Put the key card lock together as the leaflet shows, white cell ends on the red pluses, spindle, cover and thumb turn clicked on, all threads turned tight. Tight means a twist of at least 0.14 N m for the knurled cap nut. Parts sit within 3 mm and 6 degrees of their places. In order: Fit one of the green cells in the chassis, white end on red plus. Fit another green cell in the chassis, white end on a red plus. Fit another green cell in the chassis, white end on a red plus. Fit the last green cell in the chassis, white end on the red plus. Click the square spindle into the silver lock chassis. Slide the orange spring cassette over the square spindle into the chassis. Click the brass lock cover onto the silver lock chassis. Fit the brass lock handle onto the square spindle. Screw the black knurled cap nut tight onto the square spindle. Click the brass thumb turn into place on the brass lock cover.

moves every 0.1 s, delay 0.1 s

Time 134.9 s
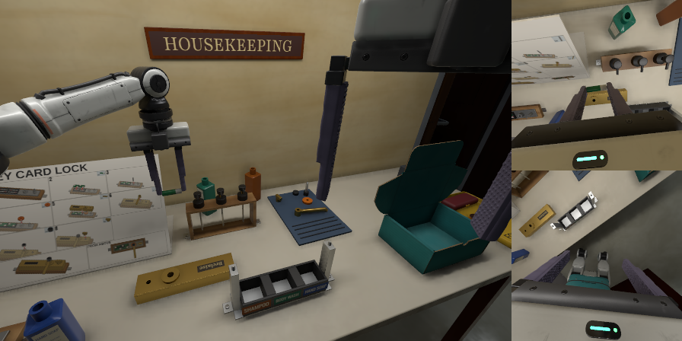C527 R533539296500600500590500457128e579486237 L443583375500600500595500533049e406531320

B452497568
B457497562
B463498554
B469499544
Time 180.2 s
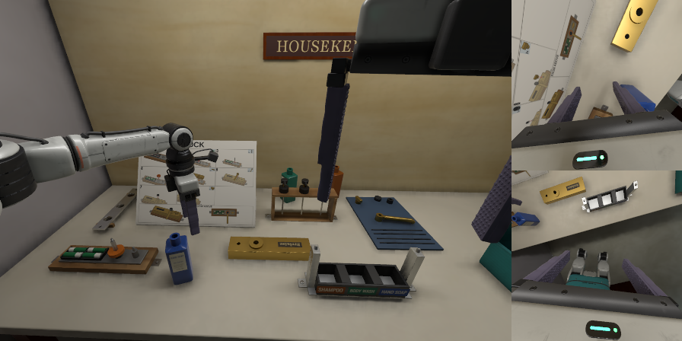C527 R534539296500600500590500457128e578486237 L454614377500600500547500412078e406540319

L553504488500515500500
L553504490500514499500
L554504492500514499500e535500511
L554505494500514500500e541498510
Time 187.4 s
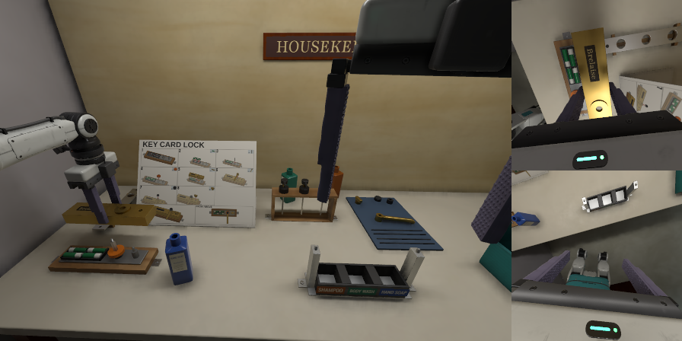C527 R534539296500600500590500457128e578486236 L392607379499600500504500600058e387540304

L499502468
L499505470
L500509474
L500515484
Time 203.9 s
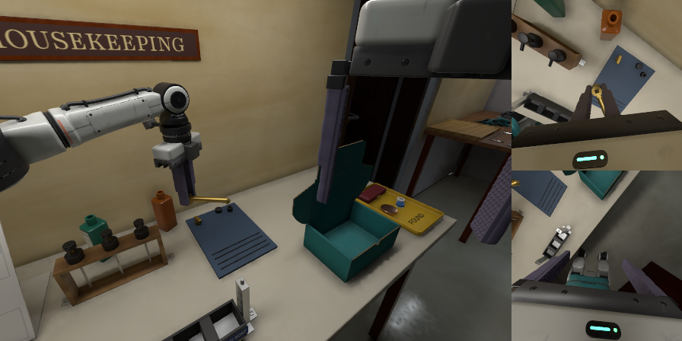C527 R534540296500600500590500457128e578487237 L451590374500600500534500594023e404534317

L472494485499525500500e477501484
L474495485499524500500
L476496487500522500500
L482496491500517500500
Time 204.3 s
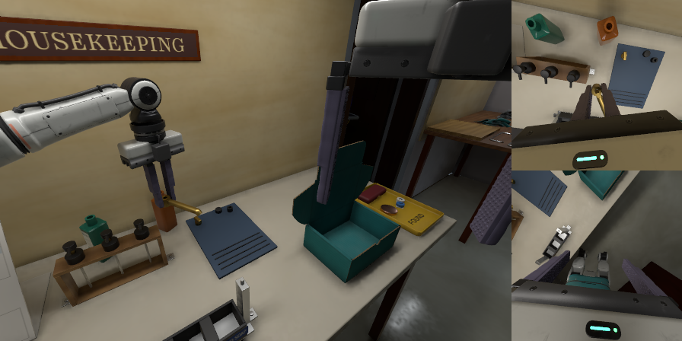C527 R534540296500600500590500457128e578487237 L439587368500600500566500575023e394535310

L488497494499511500500
L494499497499505501500
hold
L500500500500500500500
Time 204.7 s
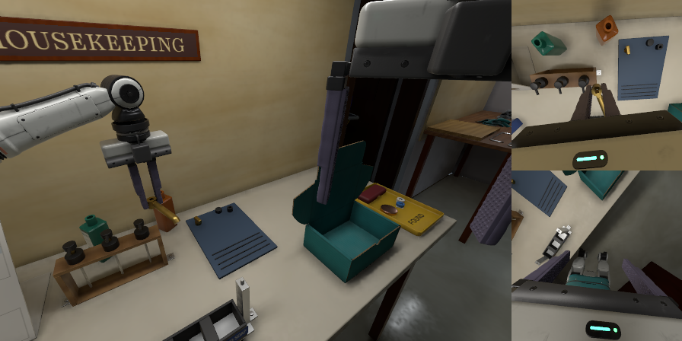C527 R534540296500600500590500457128e578487237 L434586365500600500579500562023e389537307

hold
B499500501
B494500508
B485500520
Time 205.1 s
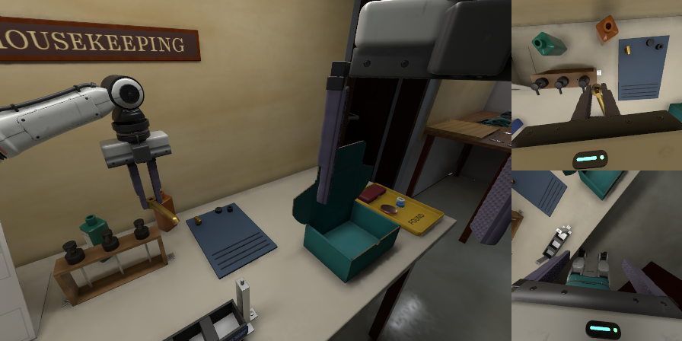C527 R534540296500600500590500457128e578487237 L433586365500600500579500561023e389537307

B474499534
L497499498 B463498547
R498499498 B455498557
L499498498 B449497565
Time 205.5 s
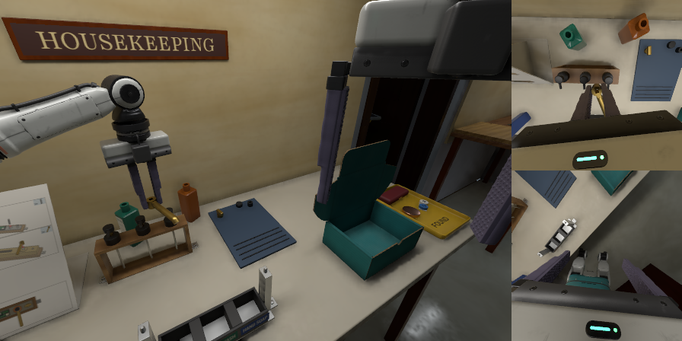C527 R534540296500600500590500457128e578486236 L433586365500600500579500562023e389537306

B446497571
L500499499 B445496573
R500500500 L500499499 B445496572
B448496568
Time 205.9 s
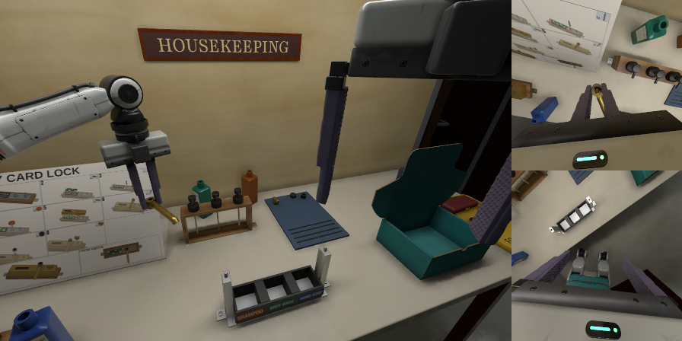C527 R534540296500600500590500457128e578487237 L433586365500600500579500562023e389537306

B453497561
R501500500 B461498552
B469499540
L502500501 B479500527
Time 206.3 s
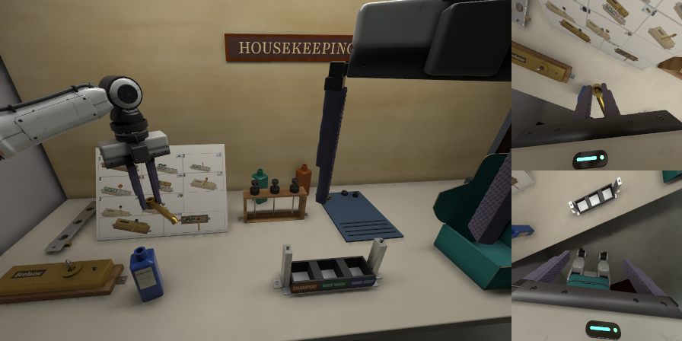C527 R534540296500600500590500457128e578487237 L433586365500600500579499562023e389537307

R502501501 B490500513
R503501501 L503501502
hold
hold
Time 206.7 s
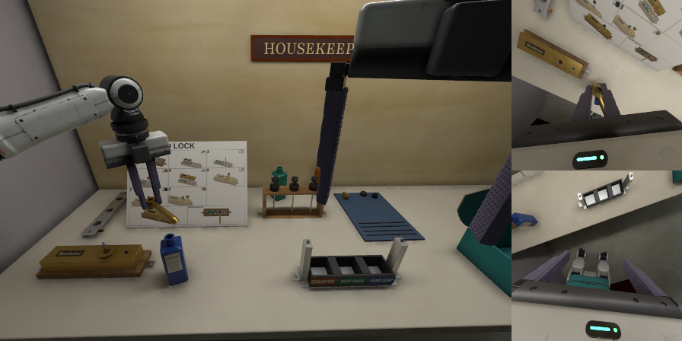C527 R534540296500600500590500457128e578487237 L434586365500600500579500562023e389537307

hold
hold
hold
L497492500500502500500
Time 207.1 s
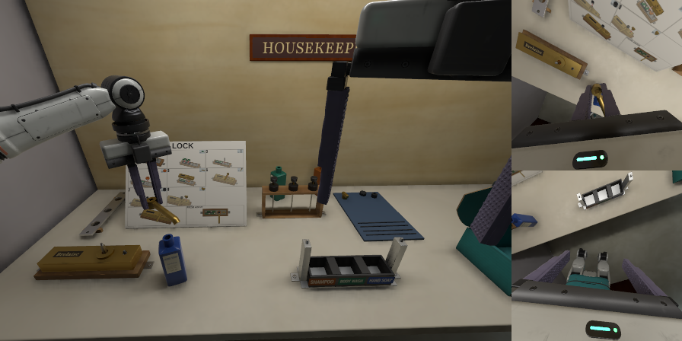C527 R534540296500600500590500457128e578487237 L434586365500600500579500562023e390537307

L493487499500505500500
L485493497500510500500
L477504496500514500500
L473511496500517500500
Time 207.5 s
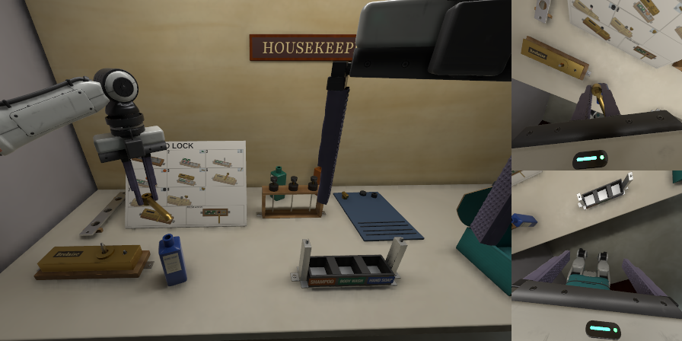C527 R534540296500600500590500457128e578487237 L430583364500600500584500555023e388537306

L473515495500517500500
L473516495499517500500
L473517495499517500500
L473517496500517500500
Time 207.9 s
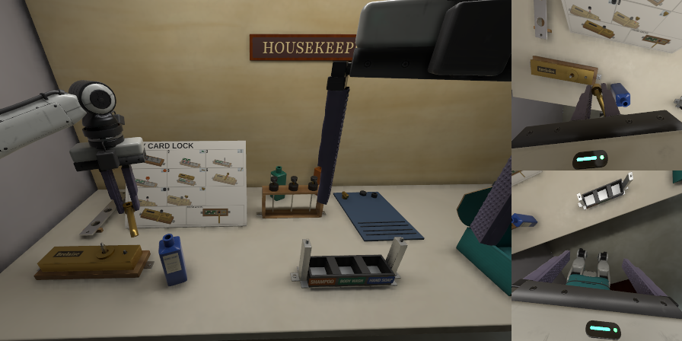C527 R534540296500600500590500457128e578487237 L418589362500600500595500532023e382541300

L474517496500518500500
L474518496500518500500
L474519496500517500500
L474522495500516501500
